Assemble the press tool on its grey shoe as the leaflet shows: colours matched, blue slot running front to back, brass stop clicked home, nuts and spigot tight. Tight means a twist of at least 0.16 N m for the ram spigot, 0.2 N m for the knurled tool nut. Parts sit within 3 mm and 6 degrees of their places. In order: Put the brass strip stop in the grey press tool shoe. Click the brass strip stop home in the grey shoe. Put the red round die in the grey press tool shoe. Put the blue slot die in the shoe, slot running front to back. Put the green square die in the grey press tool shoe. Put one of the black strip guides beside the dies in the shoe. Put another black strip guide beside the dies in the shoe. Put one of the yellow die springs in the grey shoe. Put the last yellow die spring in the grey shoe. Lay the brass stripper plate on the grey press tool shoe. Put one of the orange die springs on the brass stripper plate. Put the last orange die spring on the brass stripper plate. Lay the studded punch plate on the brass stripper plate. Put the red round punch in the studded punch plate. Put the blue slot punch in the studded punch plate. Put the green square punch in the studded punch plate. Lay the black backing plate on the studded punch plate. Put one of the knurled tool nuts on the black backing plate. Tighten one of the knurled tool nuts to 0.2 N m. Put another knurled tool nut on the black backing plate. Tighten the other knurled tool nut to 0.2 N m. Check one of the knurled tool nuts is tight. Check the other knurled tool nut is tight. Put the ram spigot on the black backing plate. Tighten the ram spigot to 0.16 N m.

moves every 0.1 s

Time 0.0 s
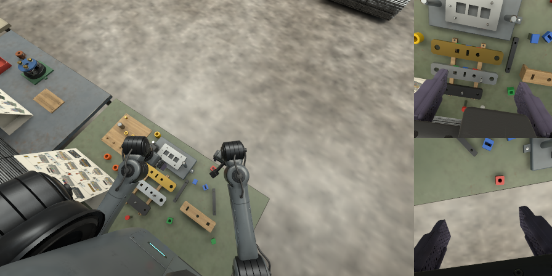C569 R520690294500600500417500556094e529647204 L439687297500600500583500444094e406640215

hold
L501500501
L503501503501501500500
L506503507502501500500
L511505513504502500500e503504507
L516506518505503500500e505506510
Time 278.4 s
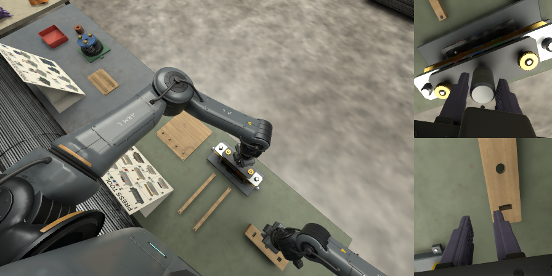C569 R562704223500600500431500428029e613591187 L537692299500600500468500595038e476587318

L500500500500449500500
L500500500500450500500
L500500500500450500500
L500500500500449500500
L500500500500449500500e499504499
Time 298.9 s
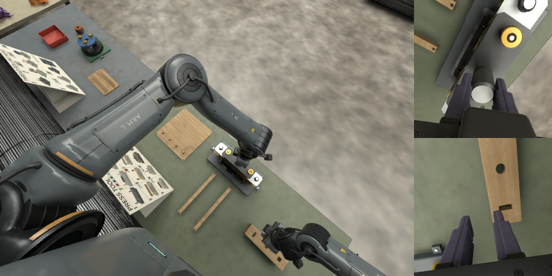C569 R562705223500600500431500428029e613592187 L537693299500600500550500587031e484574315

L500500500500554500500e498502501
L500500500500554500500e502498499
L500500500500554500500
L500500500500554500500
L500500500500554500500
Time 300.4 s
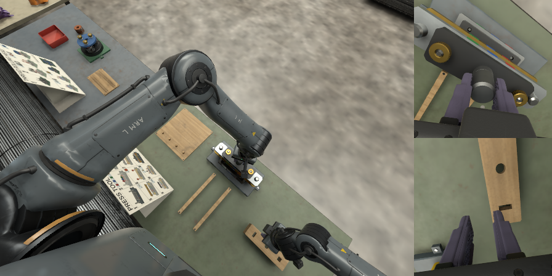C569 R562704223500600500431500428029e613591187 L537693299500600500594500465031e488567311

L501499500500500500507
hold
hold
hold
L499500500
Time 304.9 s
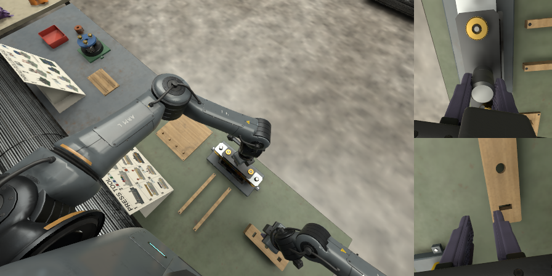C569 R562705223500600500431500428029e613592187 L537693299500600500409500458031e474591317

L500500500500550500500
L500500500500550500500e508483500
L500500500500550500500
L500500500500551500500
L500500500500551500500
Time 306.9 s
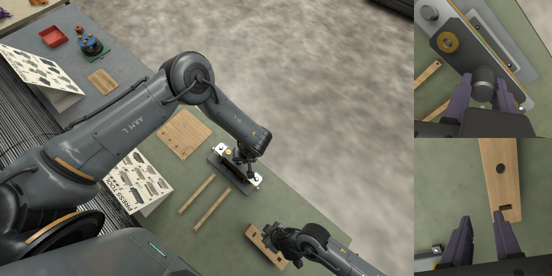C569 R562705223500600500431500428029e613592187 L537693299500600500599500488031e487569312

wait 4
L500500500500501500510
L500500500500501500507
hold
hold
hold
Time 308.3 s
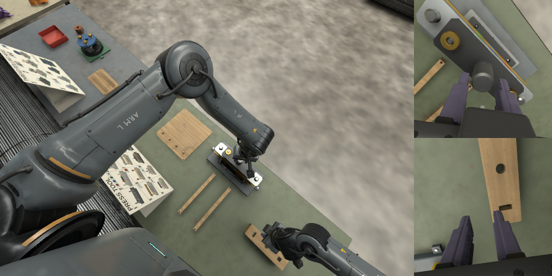C569 R562705223500600500431500428029e613592187 L536686299500600500599500486038e486563313

L475469502500500500532
L462481503
L455489502
L454491502
L460492502e467492516
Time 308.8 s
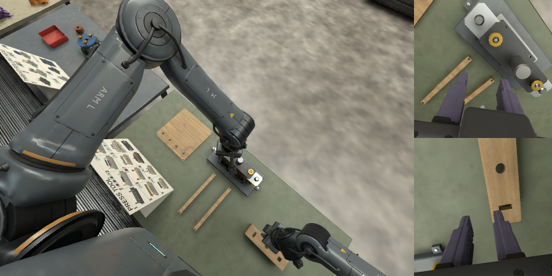C569 R562705223500600500431500428029e613592187 L516675300501600500599499486049e470551322

L469493502e467501516
L480496501e477505511
hold
hold
hold
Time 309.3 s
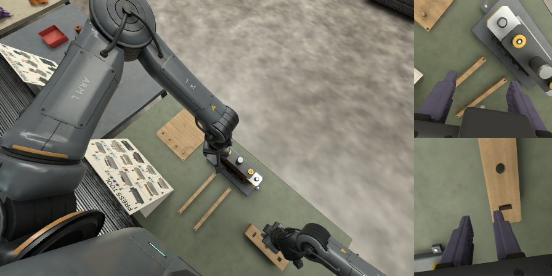C569 R562704223500600500431500428029e613591187 L507673301500600500599500486070e461551327

hold
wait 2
L500501500
hold
hold
L500500501
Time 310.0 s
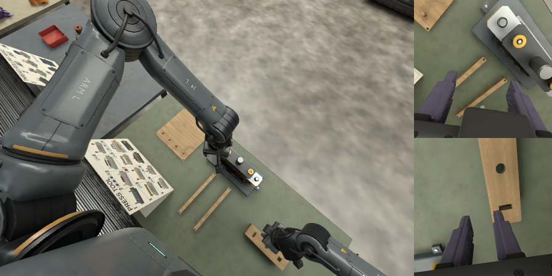C569 R562705223500600500431500428029e613591187 L507673301500600500599500486070e461551327

hold
hold
hold
hold
hold
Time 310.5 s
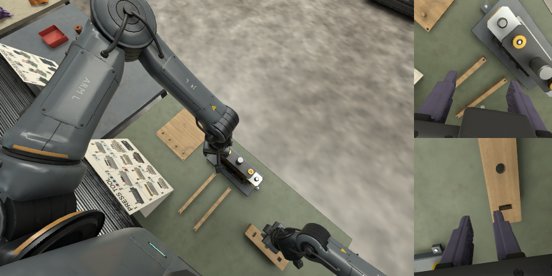C569 R562705223500600500431500428029e613591187 L507673301500600500599500486070e461551327

done
